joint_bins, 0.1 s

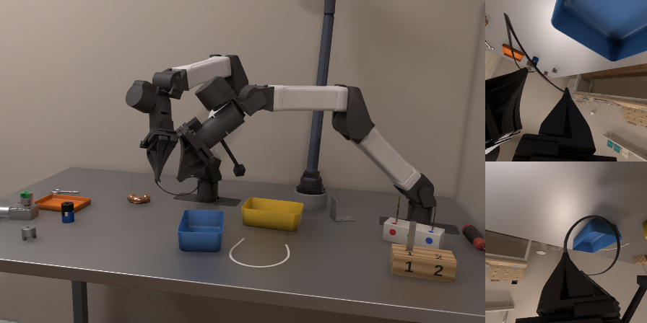R joints -22 -26 127 53 62 -61, 302 -346 126, 53 30 -79, -67 72 -17, 0. L joints 61 50 41 39 88 7, 359 -253 148, 36 -69 -63, 84 54 -12, 0. Camera 1321 158 434, -94 -26 -23, -28 96 3

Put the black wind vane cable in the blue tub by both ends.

128 128 121 139 124 114 0 127 126 128 131 126 125 0
